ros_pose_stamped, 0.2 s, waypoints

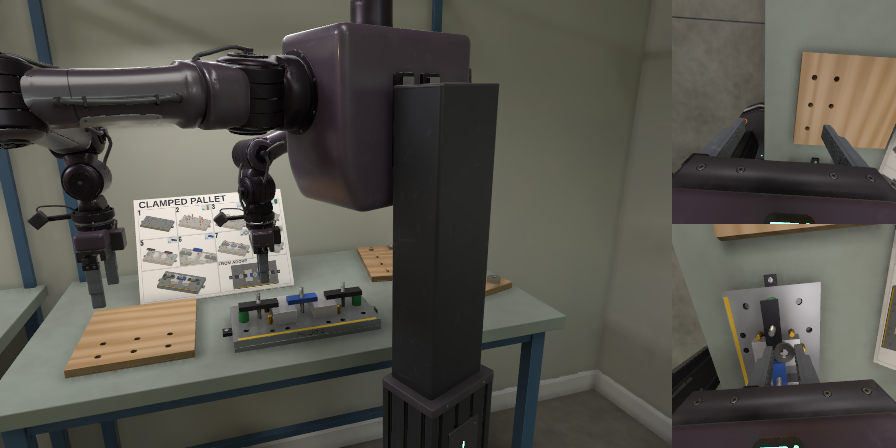R 353 77 131, 0 0 -100, 93 -38 0, 27. L 346 411 194, 0 0 -100, 91 -40 0, 102. Base. Camera -537 547 525, 76 -59 -27, -62 -79 -2
right_pose: {position: {x: 0.3531, y: 0.0769, z: 0.1307}, orientation: {x: 0.831, y: 0.557, z: -0.001, w: 0.002}}
right_gripper: {position: 0.0265}
left_pose: {position: {x: 0.3463, y: 0.4114, z: 0.1936}, orientation: {x: -0.838, y: -0.546, z: 0.000, w: 0.001}}
left_gripper: {position: 0.1017}
base: {forward: 0.0000, left: 0.0000, turn_left: 0.000}

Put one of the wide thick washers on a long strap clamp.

right_pose: {position: {x: 0.3447, y: 0.0981, z: 0.1193}, orientation: {x: 0.831, y: 0.557, z: 0.000, w: -0.001}}
right_gripper: {position: 0.0000}
left_pose: {position: {x: 0.3464, y: 0.4110, z: 0.1939}, orientation: {x: -0.838, y: -0.546, z: 0.000, w: 0.002}}
